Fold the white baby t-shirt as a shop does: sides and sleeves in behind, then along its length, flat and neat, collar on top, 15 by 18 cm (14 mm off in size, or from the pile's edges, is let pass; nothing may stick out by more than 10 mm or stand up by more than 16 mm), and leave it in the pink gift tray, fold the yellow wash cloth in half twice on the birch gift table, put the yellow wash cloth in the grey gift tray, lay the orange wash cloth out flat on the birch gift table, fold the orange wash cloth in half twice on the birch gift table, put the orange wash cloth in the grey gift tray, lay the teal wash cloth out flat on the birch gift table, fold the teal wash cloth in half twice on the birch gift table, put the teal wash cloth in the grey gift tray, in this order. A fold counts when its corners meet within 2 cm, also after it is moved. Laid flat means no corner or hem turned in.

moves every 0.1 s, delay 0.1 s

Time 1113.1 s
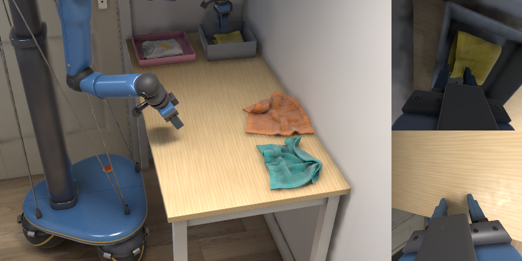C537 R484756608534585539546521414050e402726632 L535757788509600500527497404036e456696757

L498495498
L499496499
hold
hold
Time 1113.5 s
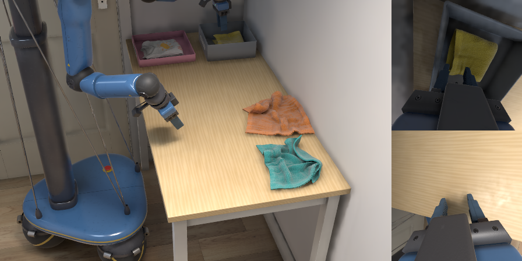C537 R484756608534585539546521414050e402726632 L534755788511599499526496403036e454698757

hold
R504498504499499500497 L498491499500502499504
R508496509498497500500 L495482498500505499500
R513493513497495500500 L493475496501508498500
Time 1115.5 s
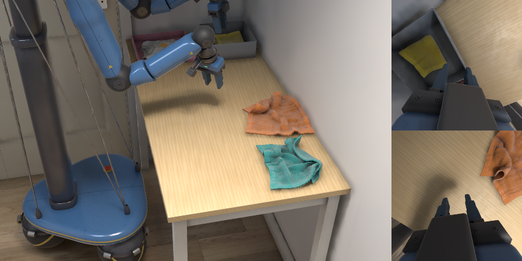C537 R521746654517595525585499448040e439723628 L530740747515599493446502416040e447709739

R517500529496490501500 L502504472500514500500
R516499529496490500500 L502505472501514499500
R516499529496490500500 L502505472501513499500
R515499529496490500500 L502505472500513499500
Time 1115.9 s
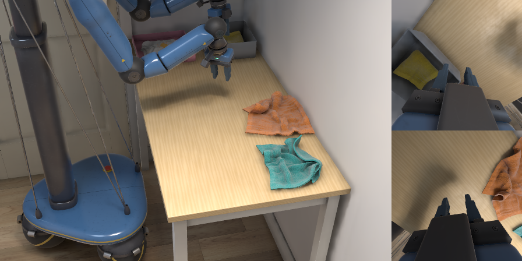C537 R527746665512597522592497460040e447720633 L531742736514599491431504428040e447709736

R514499530496490500500 L503506472500514499500
R513499528496491500500 L503506474500513500500
R512499525497492500500 L503505477500511500500
R509500519498494500500 L502504482501508499500
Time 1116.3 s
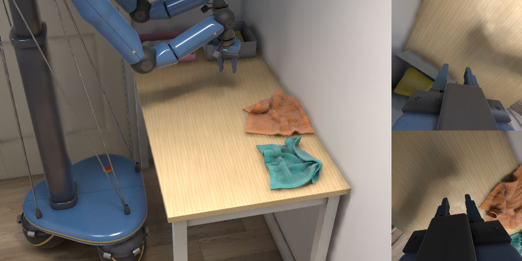C537 R533746677509598517597496474040e456714640 L532745725513599489418504443040e448709731

R506500513498496500500 L501503487501506499500
R503499507 L500502493
hold
hold
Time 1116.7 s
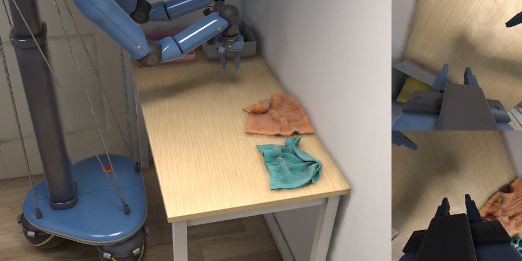C537 R536746682508599515598496479040e460710644 L533746720513599489414505449040e448708729

hold
B500498500
B500490500
B501479501
B501468502
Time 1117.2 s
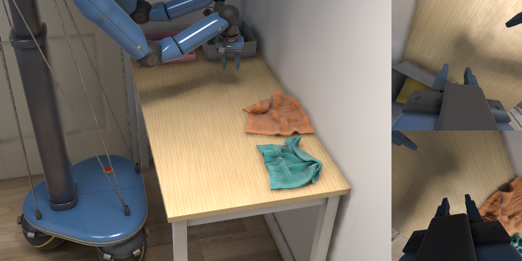C537 R536746681508599515598495479040e461711643 L533746718513598488414505449040e448708727

B501459502
B501451501
B502445501
L500499499 B502442502
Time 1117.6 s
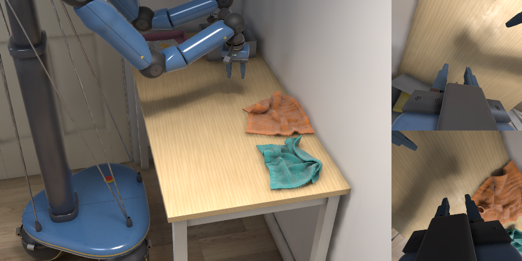C537 R540746662508599515598496479040e464711626 L537746699513599489414505449040e452708711

B502440503
B502439503
B502440502
B502444502
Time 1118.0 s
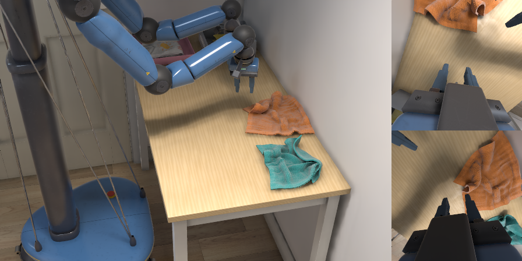C537 R546746637508599515598496480040e470711601 L543746674513599489415505448040e457708685

B501449502
B501456502
B501465501
B501475501
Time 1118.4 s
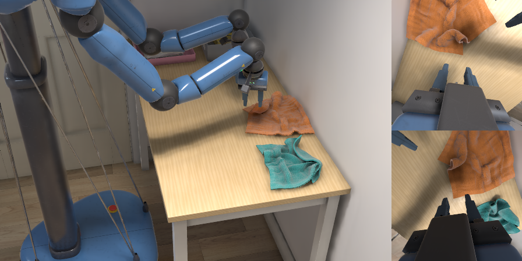C537 R551746616507598516598496481040e476711579 L547746654513599489415505448040e462708663

B500485500
L499500503499500500500
hold
hold
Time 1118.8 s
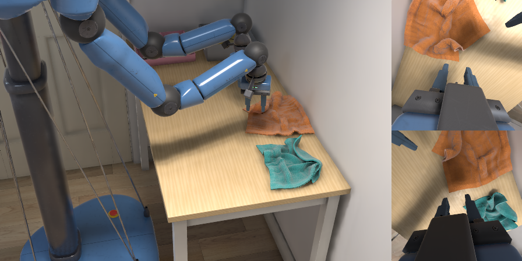C537 R552746611507598516598496481040e477711572 L548746649513599489415505448040e463708656

hold
hold
hold
hold
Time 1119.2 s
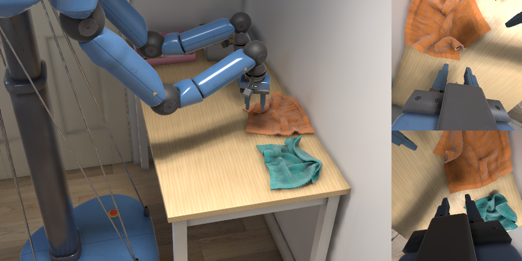C537 R552746612507599516598496481040e477711572 L548746649513598488415505448040e463708657

hold
hold
hold
R500504501499500500500 L501504500501500501500
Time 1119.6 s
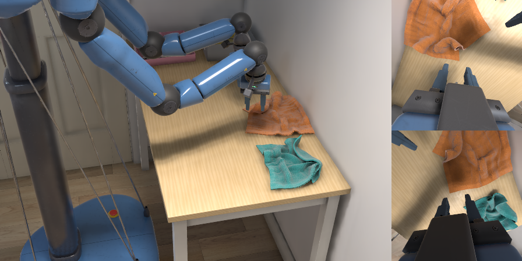C537 R552746612507599516598496481040e477711572 L548746649513598488415505448040e463708656

R500508501498499501500 L503508500
R500513502497499502500 L506512501502499502500
R499516504496499502500 L507516502503499504500
R499520504495499502500 L506520501503499505500
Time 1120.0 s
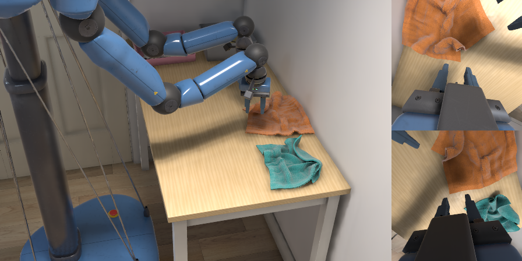C537 R552751612505599512598497482040e478710573 L550750649510599491415504447040e465707656

R499522503495499502500 L506522501503499504500
R499522503495499502500 L505523501504499504500
R499522503495499502500 L504522501504499504500
R500522502496499502500 L502522500503499503500
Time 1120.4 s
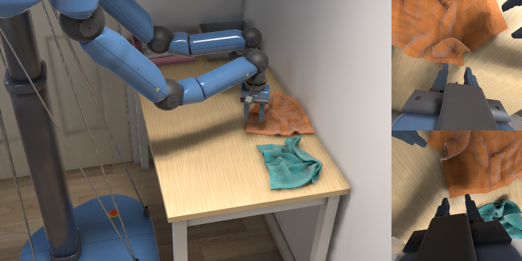C537 R552760614502600504599499484040e479708575 L552760650503600497416501446040e470702655

R500522502 L501523499
R500521502 L500521499
R499518501 L500518498
R499513500 L500514498
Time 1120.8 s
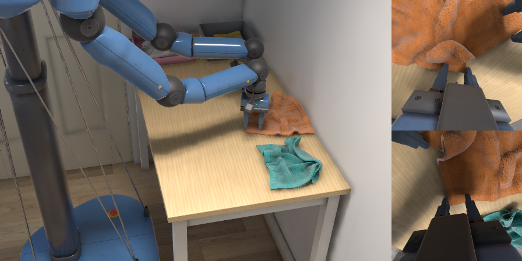C537 R552770615500600502599500485040e480707577 L553770650501600498416500445040e473699654

R500510500 L500510498
R500505500 L500505499
hold
L500504500500500501500
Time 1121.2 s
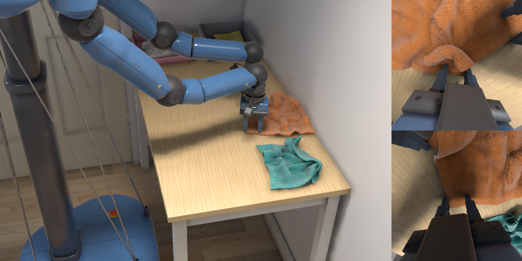C537 R551773615501600502599499484040e481706577 L553773649502600499416501445040e474698654

hold
hold
R500503500500500501497 L499503499500500500497
R500503500500500501508
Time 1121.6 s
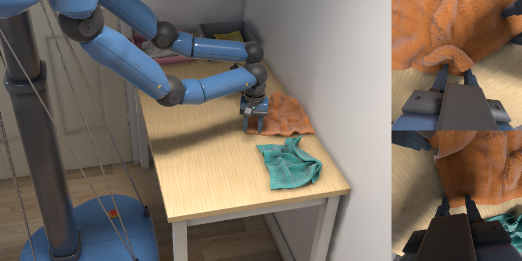C537 R551773615501600502599500484040e481706577 L553773649501600499416501445040e475698654

hold
L499504500499500501497
R499503500500500500497
L499503500500500501497
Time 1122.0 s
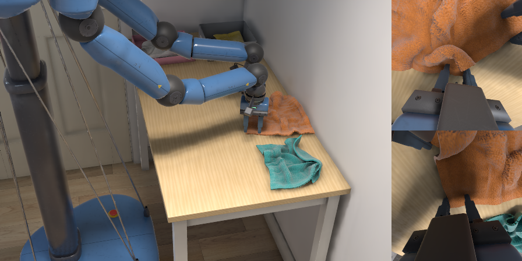C537 R552773615501600502599500484038e481706577 L553773649501600498416500445034e475698654

hold
R500503499500499501508 L499504500500500500497
hold
R499503500500500500497 L499503500499500501497
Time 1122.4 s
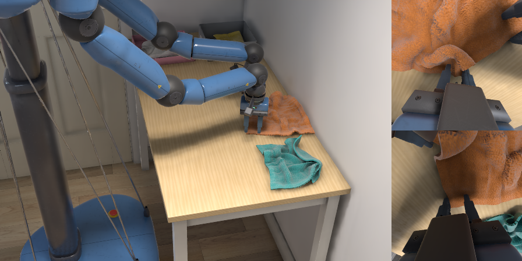C537 R552773615501600502599500485035e481706577 L553773649502600499416501445029e474698653

hold
L499504500500500501497
R500503500500500501508
R500503500500500501497 L499503500500500500497
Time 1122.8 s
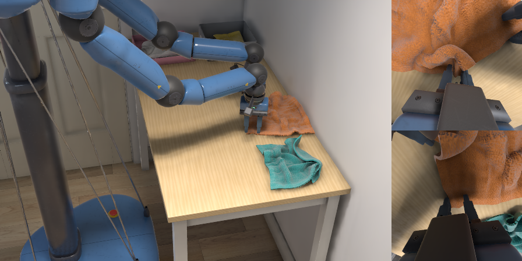C537 R551773615501600502599499485032e480707577 L553773649501600499416500445023e475698654

hold
L499504500500500501497
hold
R499503499500500500497 L499503500500500501497
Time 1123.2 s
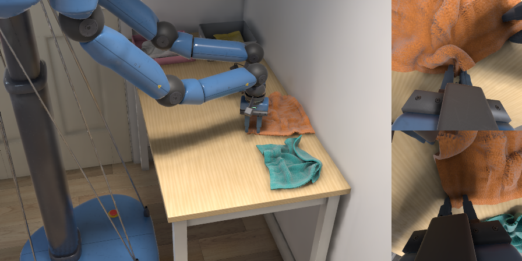C537 R552773615501600502599500485030e481706577 L553773649501600499417501445018e475698653

hold
R500503500500500501497 L499504500499500500497
hold
R499503500500500501497 L498503500500500501497
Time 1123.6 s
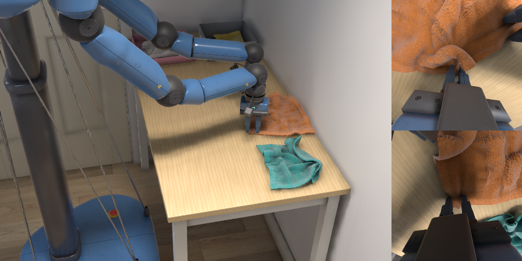C537 R552773615501600502599500485024e481706577 L553773649502600498417501445013e475698654

hold
R499503499500500500497 L499504500500501501497
hold
R499503500500500501497
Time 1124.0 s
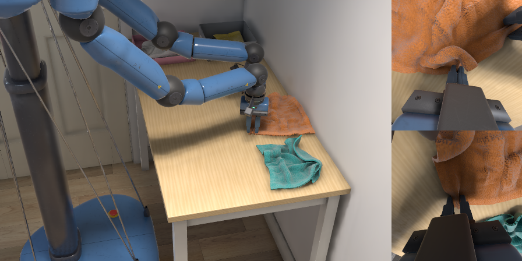C537 R552773615501600502599499485018e480707577 L553773649501600499416501445006e475698653

hold
R500503500500500501497
hold
R500503499500500500497
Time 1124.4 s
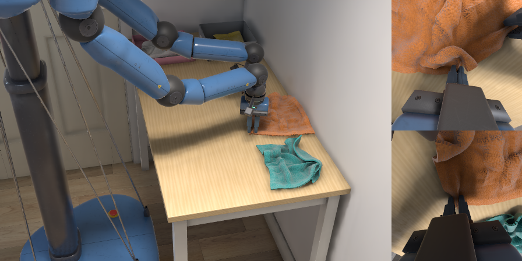C537 R552773615500600502599500485013e481706577 L553773649501600499416501445006e475698653

hold
R499503500500500500497
hold
hold
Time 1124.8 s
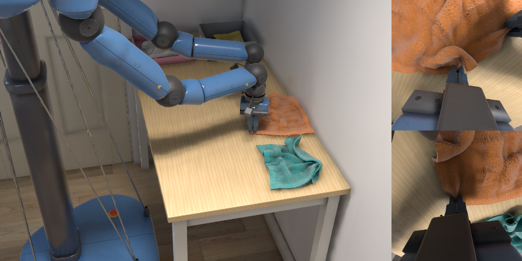C537 R552773615501600502599499485007e480707577 L553773649501600499416501445006e475698653

hold
hold
R499503499499500501497 L498504500500500501497
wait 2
L498503500499500500507
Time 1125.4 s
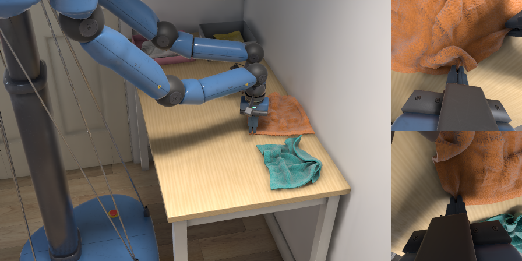C537 R552773615501600501599499485005e481706577 L553773649501600499416501445006e475698653

hold
R499503500500500501507 L499504500500500501507
hold
hold
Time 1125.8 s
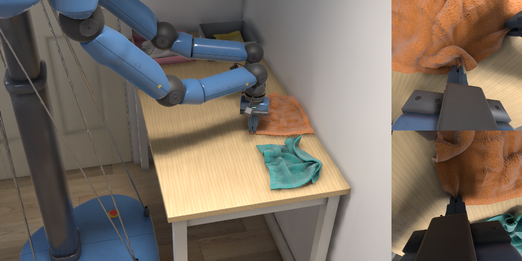C537 R552773615500600502599500485005e481706578 L553773649501600499416500445004e475698653

hold
hold
hold
hold
R497500498500499499500 L497503501500502500500
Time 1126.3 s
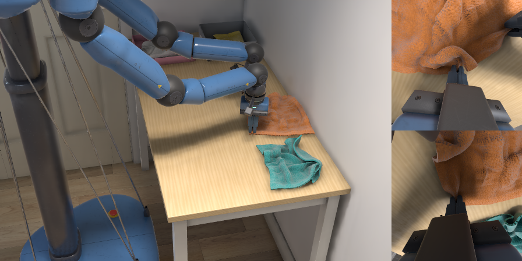C537 R552773615500600502599500485005e481706578 L553773649501600499416500445005e475698653

R495497496500497499500 L496502502500505500500
R493492494499494498500 L493500503501508499500
R491487493499493497500 L491497504501511499500
R489483493499492496500 L489494504501513499500
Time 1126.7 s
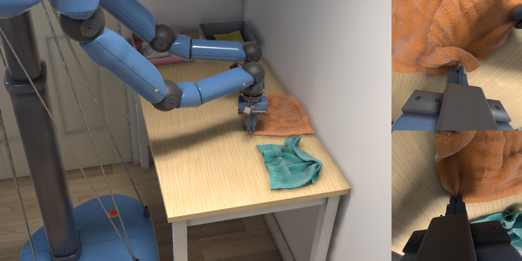C537 R549770613503600501600497491005e477709576 L552773650503600499412502453005e472701654

R489481493499490496500 L489491505501514498500
R489481494499491496500 L489489505501515498500
R490480495499493495500 L489487504501515498500
R490480496500495494500 L489487504502514498500
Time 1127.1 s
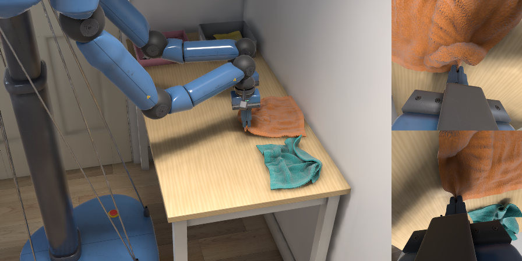C537 R544761610511599501599489506005e468715572 L547767652506600500403506476005e463708655

R490480496501497493500 L488487505502514498500
R491479496501497492500 L487485505501511497500
R491479497501497492500 L487483504501507495500
R491479498501497492500 L486482504501503493500
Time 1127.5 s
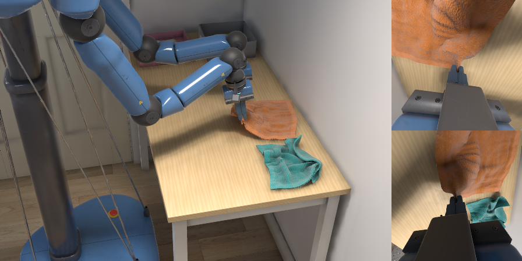C537 R541753608521598503597479510005e463719570 L542762654510599501401510491005e458712655

R492478498500497492500 L484480505501499492500
R493477498500497493500 L483477505501497491500
R493478498501498493500 L483475505502496491500
R494478499501498492500 L483474504501497492500
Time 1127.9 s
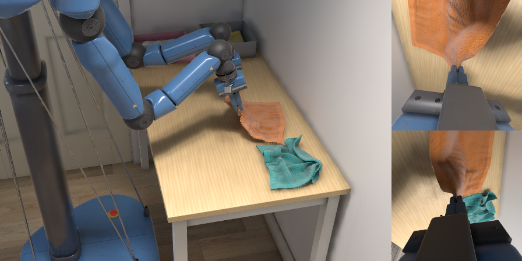C537 R537742607533594505593467514005e456722567 L534751656524597503404525489005e444720656

R495478499501498492500 L484473503501497492500
R496478499501499493500 L487473504501497491500
R496478499501499493500 L489473503501497491500
R496478499501499493500 L490473503501498491500
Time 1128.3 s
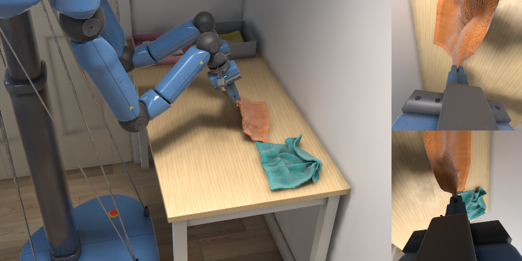C537 R535733607542590507589457515005e454722567 L528740658536593505408536486005e438722656

R496478500502499493500 L491473503502499492500
R497477500502499493500 L493473503502499492500
R497477500501500493500 L493473502502499491500
R497477500501500493500 L494472502502499491500
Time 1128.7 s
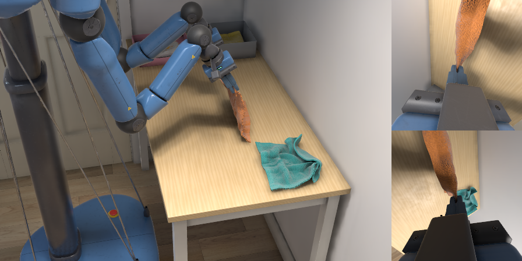C537 R533723607551585510584448515005e452723566 L525728659547588508413548485005e433724656

R497477501501499493500 L494471502502499491500
R498477501501499492500 L494471502502499491500
R498477501502499492500 L495471501501499491500
R498479501502499494500 L497473501501499492500
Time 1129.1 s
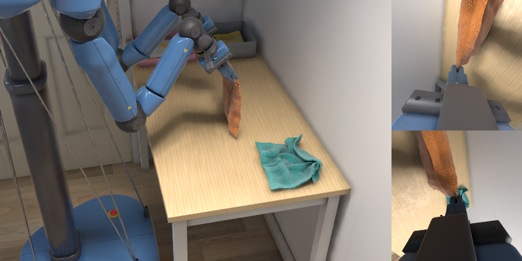C537 R532713607560579511577438515005e451723567 L522716660558580511421560485005e431724656

R499481502501500495500 L498476501502499493500
R500485501501500495500 L499481501501500494500
R500489501500500496500 L500486501501500496500
R499494500500500498500 L500493500
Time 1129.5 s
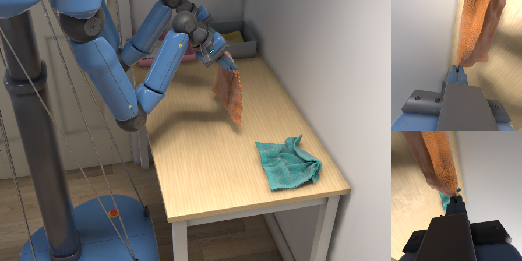C537 R532705608567573513572432514005e451723568 L521705660566574513428568486005e432724655

L500498500500500499500
hold
L500500500
hold
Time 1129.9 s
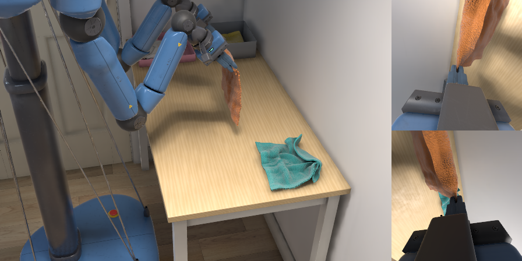C537 R532705608567573513572432514005e451723568 L521705660567573513428568486005e432724655

hold
R500500500
hold
hold
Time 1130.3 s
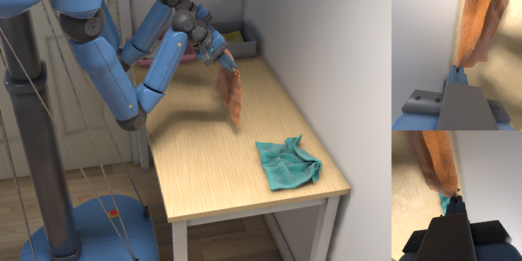C537 R532705608567573513572432514005e451723568 L521705660567573513428568486005e432724655

hold
hold
hold
hold
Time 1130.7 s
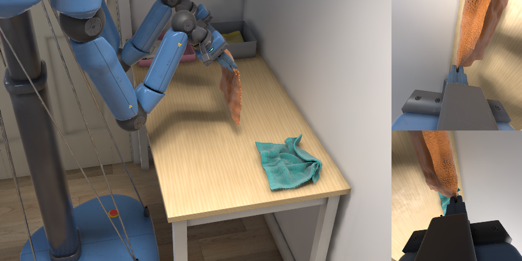C537 R532705608567573513572432514005e451723568 L521705660567573513428568486005e432724655

hold
hold
hold
hold
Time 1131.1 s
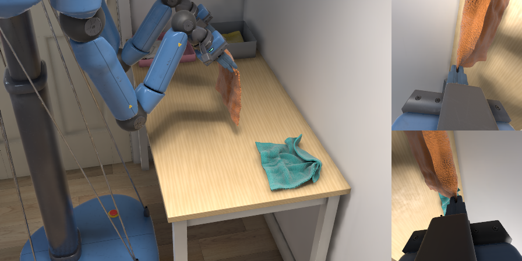C537 R532705608567573513572432514005e451723568 L521705660567573513428568486005e432724655

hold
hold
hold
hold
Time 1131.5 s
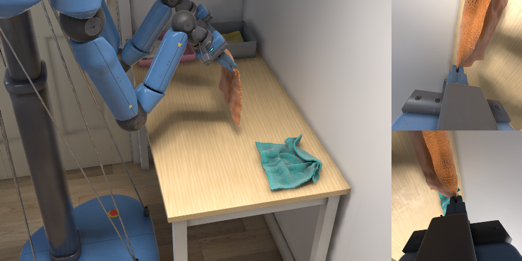C537 R532705608567573513572432514005e451723568 L521705660567573513428568486005e432724655

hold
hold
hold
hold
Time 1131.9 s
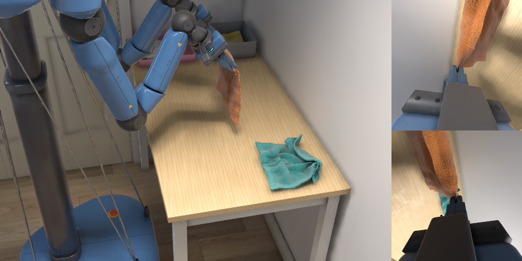C537 R532705608567573513572432514005e451723568 L521705660567573513428568486005e432724655

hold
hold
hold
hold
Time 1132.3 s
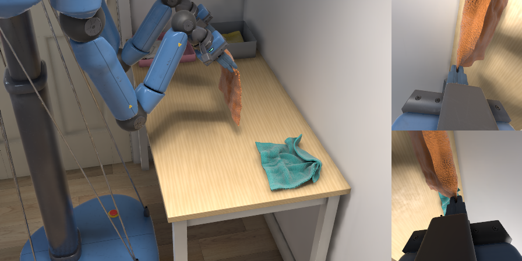C537 R532705608567573513572432514005e451723568 L521705660567573513428568486005e432724655

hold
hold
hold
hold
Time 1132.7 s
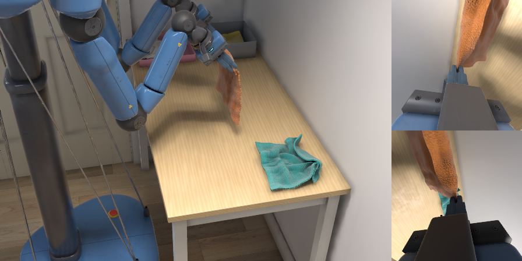C537 R532705608567573513572432514005e451723568 L521705660567573513428568486005e432724655

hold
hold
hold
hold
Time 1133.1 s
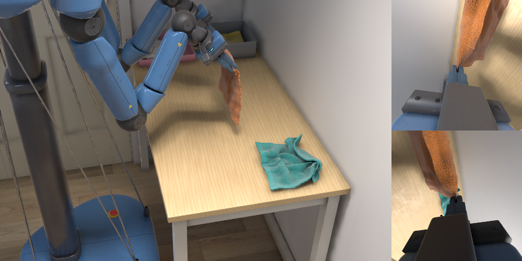C537 R532705608567573513572432514005e451723568 L521705660567573513428568486005e432724655

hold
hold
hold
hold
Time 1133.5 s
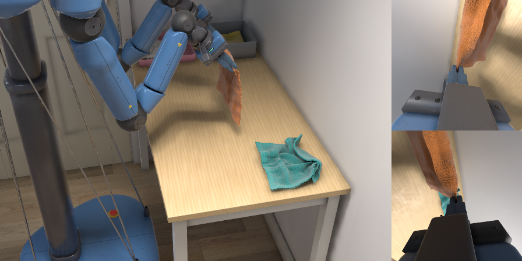C537 R532705608567573513572432514005e451723568 L521705660567573513428568486005e432724655

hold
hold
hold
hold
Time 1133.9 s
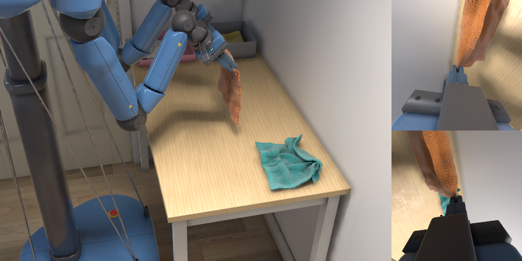C537 R532705608567573513572432514005e451723568 L521705660567573513428568486005e432724655

R500505500 L500504500
R500510500500500501500 L499510501500500501500
R499515499500500502500 L498515501500500502500
R498519498500500502500 L498519501500500502500
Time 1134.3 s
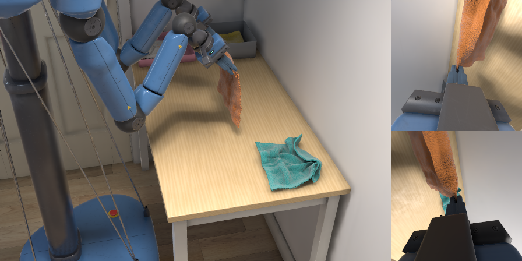C537 R532708608566574513573433514005e450723567 L521708660566574513427567486005e430724656

R497522498499500502500 L497522500499500502500
R497523498499500503500 L496523500499500503500
R494523497499500504500 L493523499499500504500
R490522497499500504500 L490522498499500504500
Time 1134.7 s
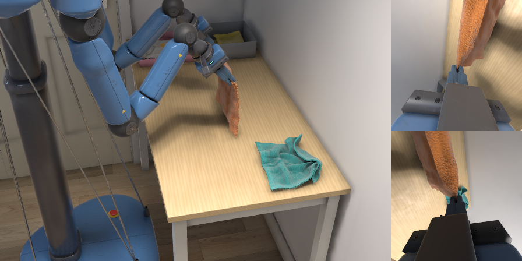C537 R530718607563577512576436515005e446725564 L520718661563577512424564485005e424726656

R486522497499500505500 L486522498499500504500
R483521496499500505500 L483521497499500505500
R482520496499500505500 L482520496499500505500
R482519496499500505500 L482519496499500505500
